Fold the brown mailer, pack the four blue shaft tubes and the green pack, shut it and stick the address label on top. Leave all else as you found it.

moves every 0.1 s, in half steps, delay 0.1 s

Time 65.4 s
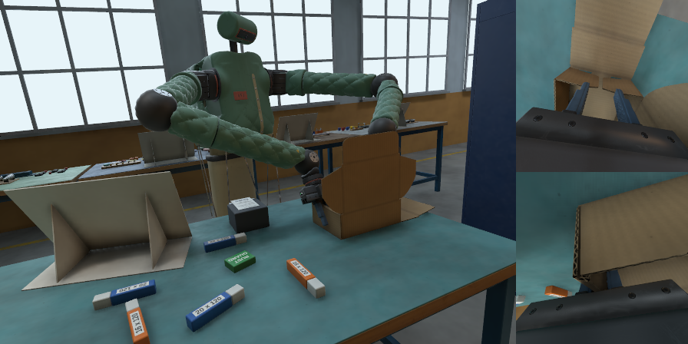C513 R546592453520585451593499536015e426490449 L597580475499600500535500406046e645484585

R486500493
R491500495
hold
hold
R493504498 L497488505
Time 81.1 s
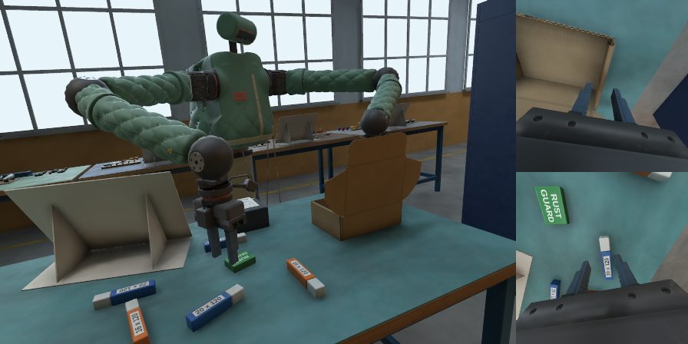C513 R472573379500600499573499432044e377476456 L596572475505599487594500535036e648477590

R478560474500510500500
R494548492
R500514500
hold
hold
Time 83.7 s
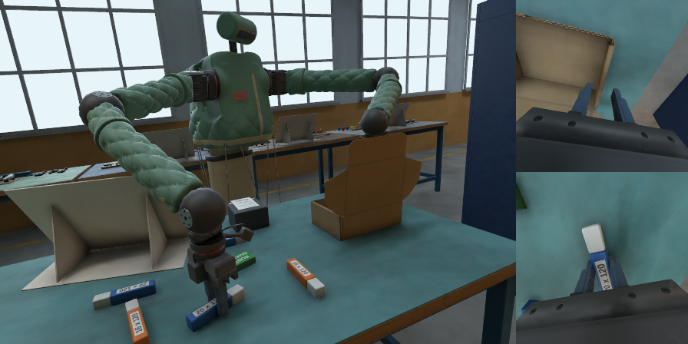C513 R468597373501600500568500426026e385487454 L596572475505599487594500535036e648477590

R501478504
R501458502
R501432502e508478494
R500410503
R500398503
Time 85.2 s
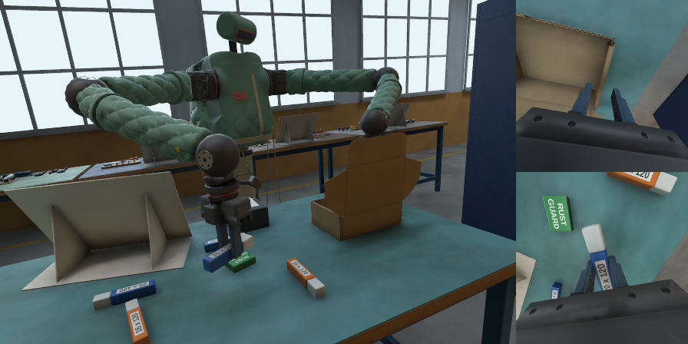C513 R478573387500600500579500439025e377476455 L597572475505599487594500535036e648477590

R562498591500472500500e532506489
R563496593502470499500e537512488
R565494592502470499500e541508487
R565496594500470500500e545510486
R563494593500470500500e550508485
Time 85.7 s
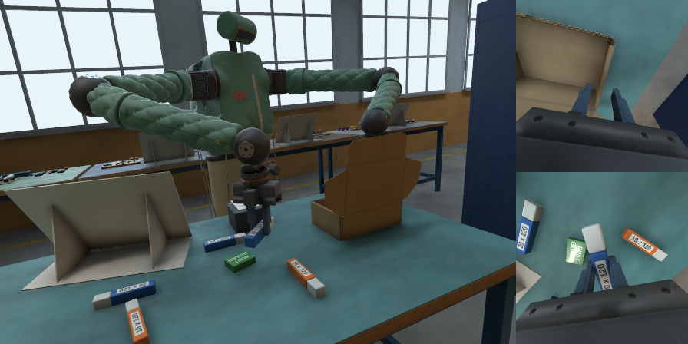C513 R494573410501600500592499462025e381475454 L596572475505599487594500535036e648477590

R563494593500470500500e553510485
R563494593500470500500e555512486
R564496590500472500500e563512485
R567496588502470499500e565512485
R576496580500470500500e580512484
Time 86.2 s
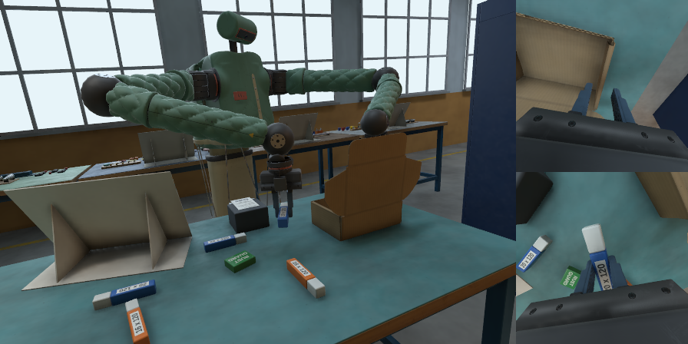C513 R511573434501600500599499488025e390476451 L596572475505599487594500535036e648477590

R583494566500470500500e588512485
R595494556500470500500e607512485
R599496545500470500500e612514488
R601496541500470500500e613516493
R603494540500470500500e614516497
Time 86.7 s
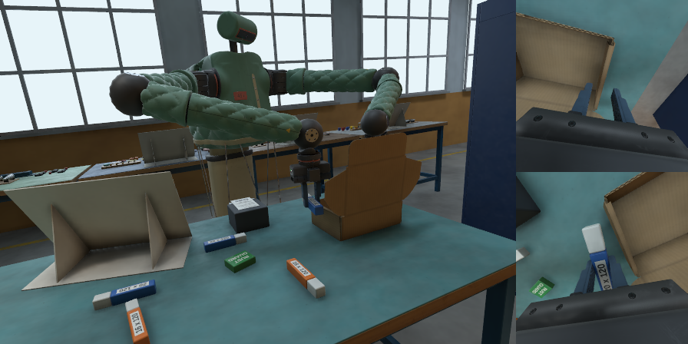C513 R535573449500600500599500516025e411478448 L597572475505599487594500535036e648477590

R600494540500472500500e611516502
R597494539500472500500e610512505
R562494525499482498500
R520496509
hold
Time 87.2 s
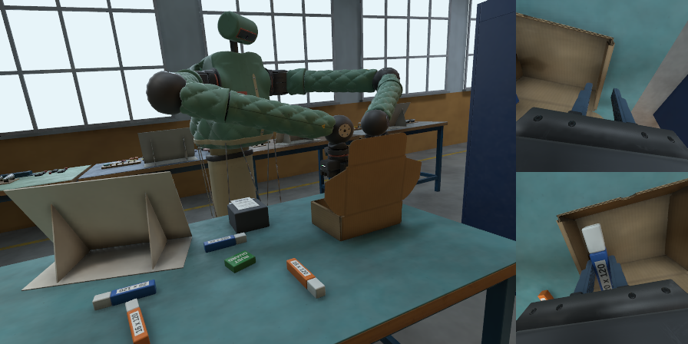C513 R557573457500600500593500536025e435479448 L597572475505599487594500535036e648477590

hold
hold
hold
R497496500
R494496499
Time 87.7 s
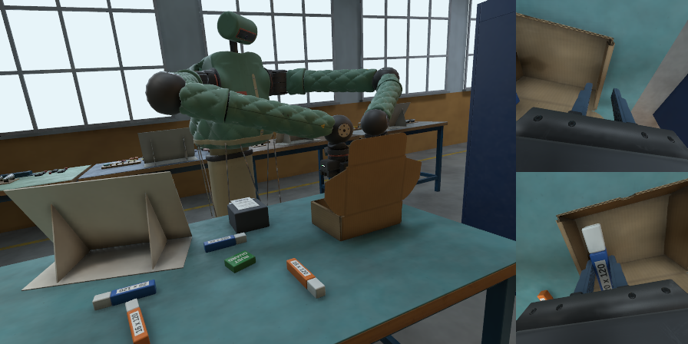C513 R556573457500600500593500536025e435479448 L597572475505599487594500535036e648477590

hold
hold
hold
R497520503
R498544501
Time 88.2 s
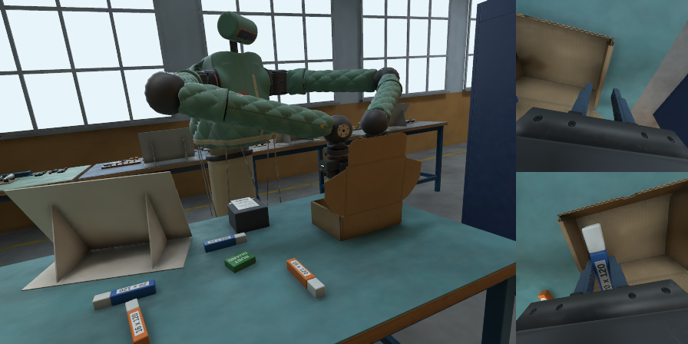C513 R556573456500600500593500536025e435479448 L597572475505599487594500535036e648477590

R497562503
R498564501e525538508
R497564503
R498554501
R500540503
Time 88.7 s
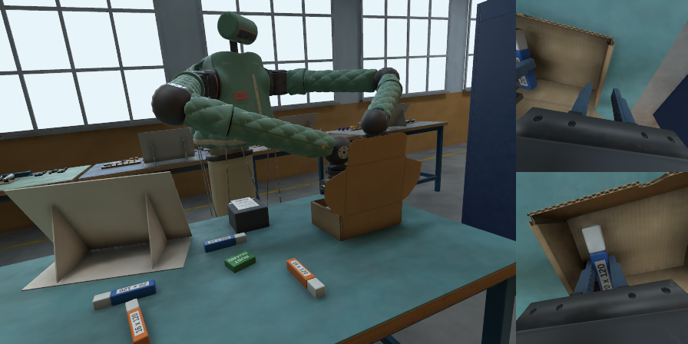C513 R556590456500600500593500536025e437487449 L597572475505599487594500535036e648477590

R500530503
R498514501
R496504501500500500514
R497496503500500500508
R498496501
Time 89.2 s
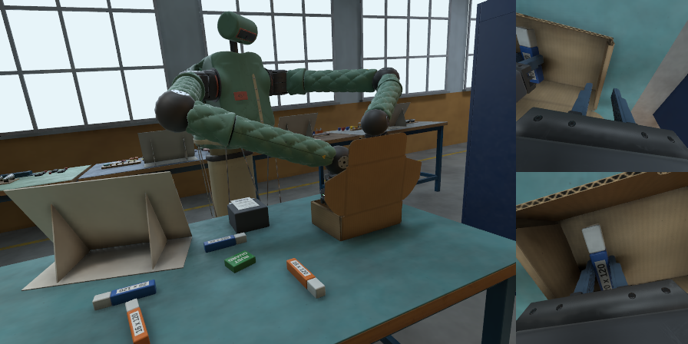C513 R556596457500600500593500536025e438491450 L597572475505599487594500535036e648477590

hold
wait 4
R497494503
R498480501
R498462501
R498440501e505474496
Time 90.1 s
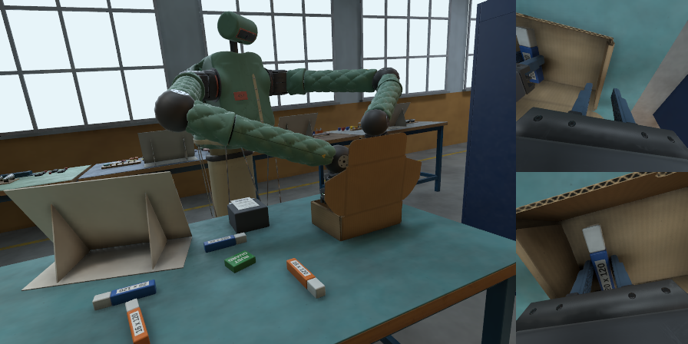C513 R556595457500600500593500536033e438491450 L597572475505599487594500535036e648477590

R498424501e501466494
R498414501e501464494
R492418499500498500504e493470495 L490498500500502500500
R455446486500490500500e464474494 L453496490502514499500
R413480470500482500510 L409498481503530497504
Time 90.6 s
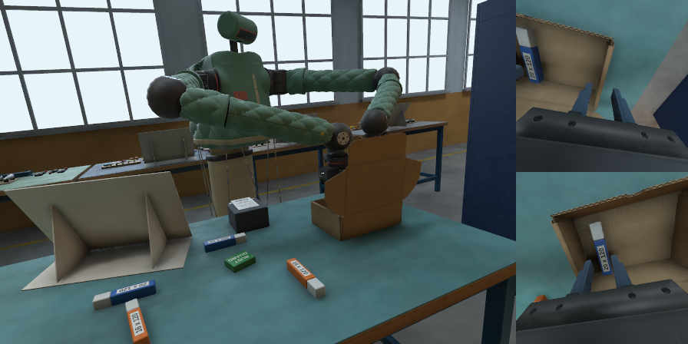C513 R555576457500600500593500537033e435481448 L596572475505599487594500535036e648477590

R389498462503476500500 L383498474503538497500e455512420
R386496459503474500500 L381496471503538497500e450506417
R391496455500472500500 L383498474503538497500e448512421
R399498453498472501500 L389500478504538499500e446518425
R402498446498470501500 L389498478503538500500e441514422
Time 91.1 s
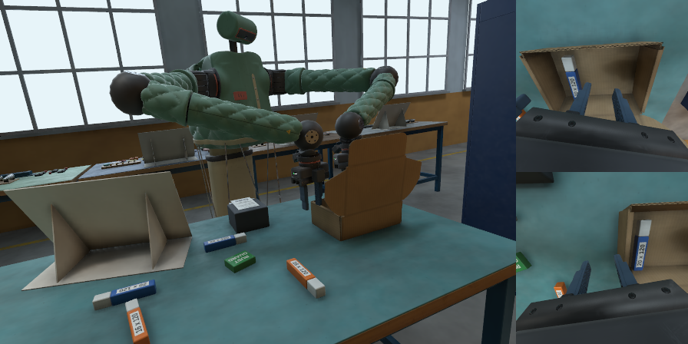C513 R530574447501600501583499555043e410476448 L569572468503599489600498505040e638478573

R403498442500468500500 L390496476503538500500e438508421
R402496441501468502500 L389498478503538497500e431514422
R401496439501468502500 L386500477503538497500e427516423
R405494438498468501500 L387498476503538500500e424514426
R405500441498468501500 L389498478503538500504e420516428
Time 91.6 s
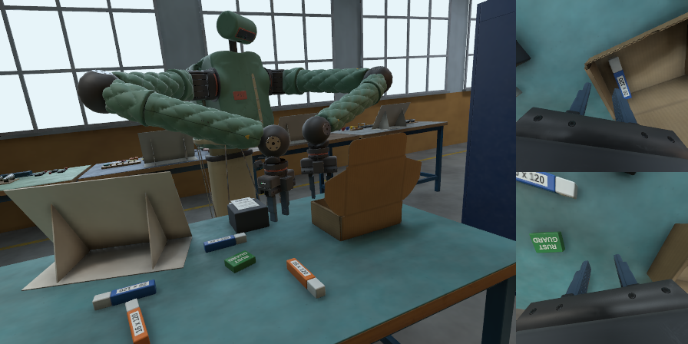C513 R504574431500600501564499577043e387473452 L540573462501600492595497470040e623479554

R406494442500468500500 L391496478502538499500e417516431
R406496442500468500500 L393498479502538499500e414514433
R405496441498468501500 L391498478504538499500e408516436
R404496439498468501500 L389496478504538499500e405514438
R402496443500468500500 L389498478502538499500e399520440
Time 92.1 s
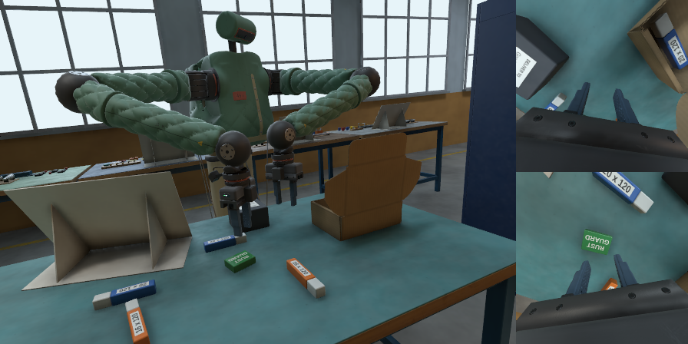C513 R476574413500600501536499593043e366471460 L507573454499600496577498436044e598480534

R400496450500468500500 L389498478502538499500e400522447
R399492456498468501500 L391494478502536499500e393518448
R394494463498466501500 L390498479503538500500e387518450
R394494468500466500500 L391498478503538500500
R389494469500466500500 L395504480502536499500
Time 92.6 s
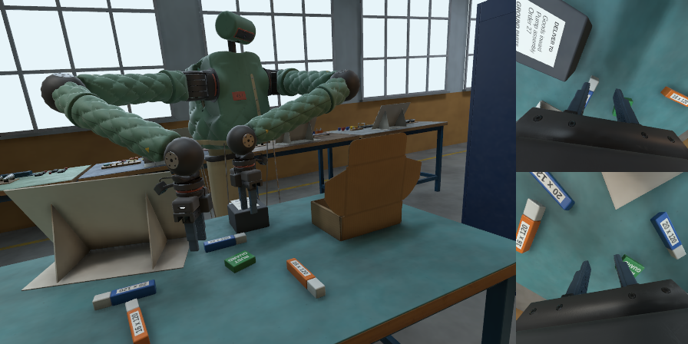C513 R451574401500600501510499599043e353470467 L481573448499600499554499416044e578482523

R389494472498466501500 L423534485502526499500
R392494472498468501500e466500525 L461560493500514500500
R392494472500466500500e471498521 L487548500
R398498473500468500500e477502519 L500516500
R422530481498476501500e497514503
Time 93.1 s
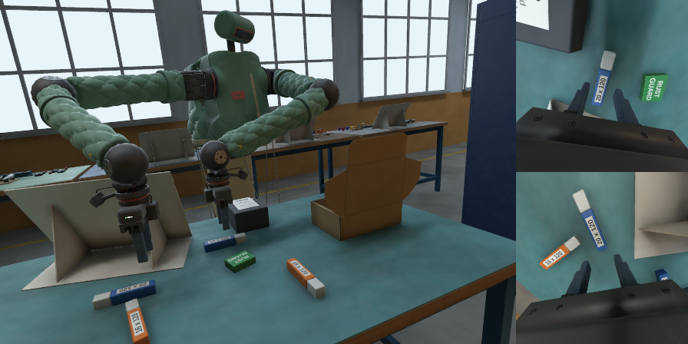C513 R422574393500600501479499598043e340469476 L464582444500600500535501406044e560489519

R456556490498486501500
R482548497
R494516499
hold
hold
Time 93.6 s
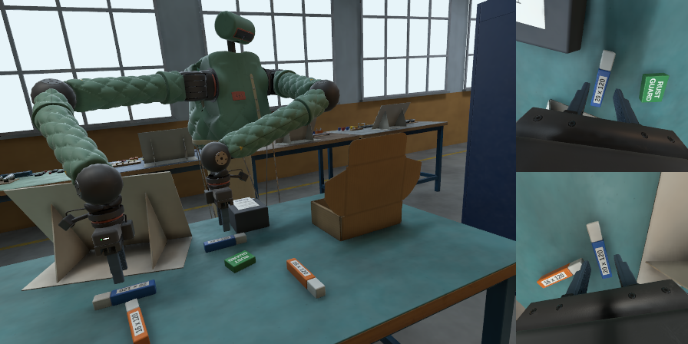C513 R410583389500600500468500595043e338471478 L464583444500600500536500407044e560490519

hold
hold
R503496503
R505494503 L503496503
R505494503
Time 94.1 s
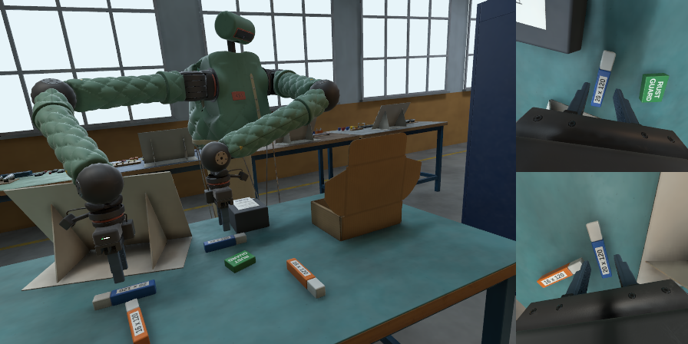C513 R411583389500600500468500595043e338471478 L464583444500600500536500407044e561490519

hold
hold
hold
R501496504
Re520490484
Re525482480
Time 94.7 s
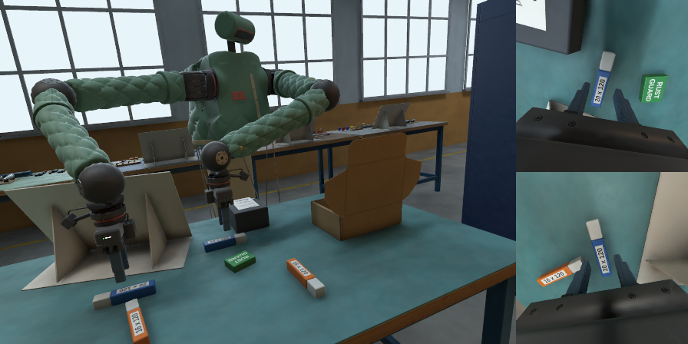C513 R411583390500600500468500595043e338471478 L464583444500600500536500407044e561490519

Re525480480
Re525484480
Re526484478
Re526484478
Re531482477 Le482508497
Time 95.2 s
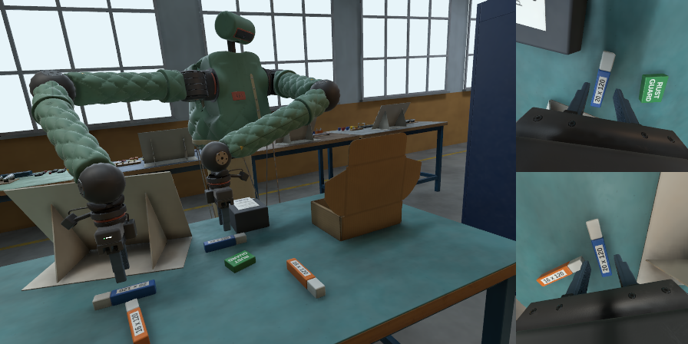C513 R412582389500600500468500595043e340465476 L464583444500600500536500407044e561490519

Re531482477 Le482512497
Re532484476
hold
hold
R498496504
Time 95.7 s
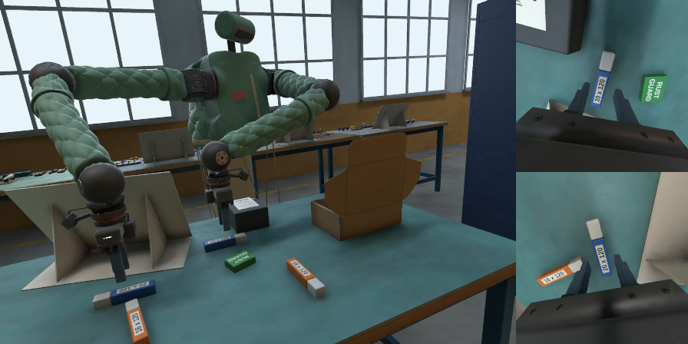C513 R412582389500600500468500595043e343460474 L464583444499600500536500407044e561489519

hold
hold
hold
R497520500e525522480 L498522501
R496546495500498500500e529542479 L496546501500502500500e472528500
R496554498e528550480 L497552503e462542498
